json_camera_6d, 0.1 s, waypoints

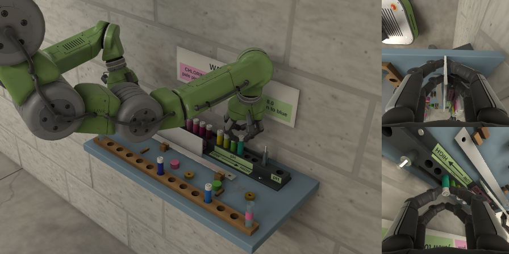R 135 15 1247, -3 59 80, -100 3 -6, 10, tips 19 -12 147, 18 14 147, -18 5 144, -18 -7 143. L -178 -38 1438, 28 91 30, 66 -40 63, 0, tips 18 6 146, 18 -8 146, -18 -7 146, -18 6 146. Base. Camera 770, 1 -84 -54
{"right": {"position": [0.135, 0.015, 1.247], "rotation": [0.055, 0.804, -0.592, -0.998, 0.027, -0.057], "gripper": 0.010, "thumb": [0.019, -0.012, 0.147], "index": [0.018, 0.014, 0.147], "middle": [-0.018, 0.005, 0.144], "ring": [-0.018, -0.007, 0.143]}, "left": {"position": [-0.178, -0.038, 1.438], "rotation": [-0.699, -0.020, 0.715, 0.660, -0.404, 0.633], "gripper": 0.000, "thumb": [0.018, 0.006, 0.146], "index": [0.018, -0.008, 0.146], "middle": [-0.018, -0.007, 0.146], "ring": [-0.018, 0.006, 0.146]}, "base": [0.000, 0.000, 0.000]}

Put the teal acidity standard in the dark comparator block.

{"right": {"position": [0.135, 0.025, 1.254], "rotation": [0.051, 0.807, -0.588, -0.998, 0.025, -0.053], "gripper": 0.000, "thumb": [0.019, 0.000, 0.141], "index": [0.018, -0.004, 0.139], "middle": [-0.018, -0.004, 0.139], "ring": [-0.018, 0.002, 0.139]}, "left": {"position": [-0.178, -0.038, 1.438], "rotation": [-0.699, -0.019, 0.715, 0.660, -0.403, 0.634], "gripper": 0.000, "thumb": [0.018, -0.013, 0.136], "index": [0.018, 0.019, 0.131], "middle": [-0.018, 0.020, 0.129], "ring": [-0.018, -0.021, 0.128]}, "base": [0.000, 0.000, 0.000]}
